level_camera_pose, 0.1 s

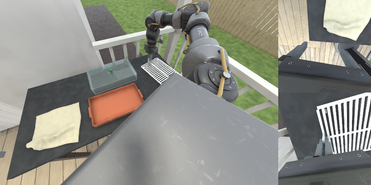R 92 520 675, 0 100 0, 62 1 -79, 5. L -574 414 -28, 0 100 0, 96 0 28, 110. Base. Camera 615, 0 84 54, 100 0 0
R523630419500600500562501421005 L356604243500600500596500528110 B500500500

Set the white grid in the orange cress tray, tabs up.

R521627416500600499564499423000
